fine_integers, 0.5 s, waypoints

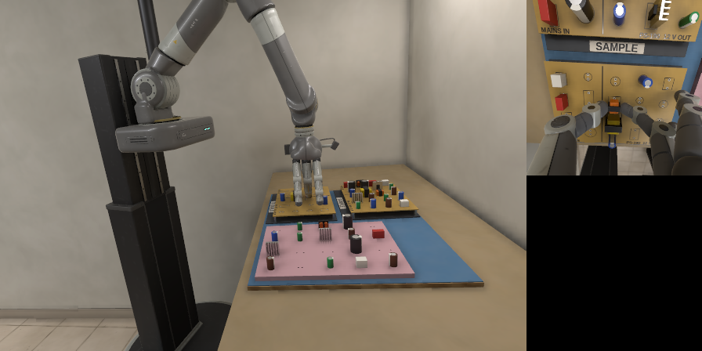R 506 114 68, 0 0 -100, 30 -95 0, 18, tips 0 -22 176, 30 106 171, 0 19 178, -30 107 170. Base. Camera 780 -785 381, -42 87 -26, 91 40 -10
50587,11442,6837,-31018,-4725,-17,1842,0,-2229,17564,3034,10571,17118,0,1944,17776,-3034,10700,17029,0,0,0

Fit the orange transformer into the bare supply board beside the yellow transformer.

50594,11453,6425,-31020,-4726,-21,350,0,-1925,17503,3034,10564,17124,0,1485,17636,-3034,10667,17049,3,0,-5
